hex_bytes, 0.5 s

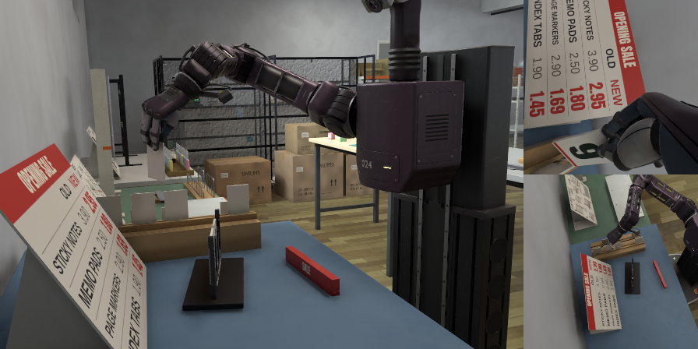R -217 104 976, -34 92 20, -60 -4 -80, 0, tips 13 34 104, 20 44 105, 5 44 104, -8 34 48, -18 34 44. Base. Camera 355, 0 17 98, 100 3 0

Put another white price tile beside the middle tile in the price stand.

AAE7BF6C5993776C20FFF800800800800800800800800800800800800800800800800800800
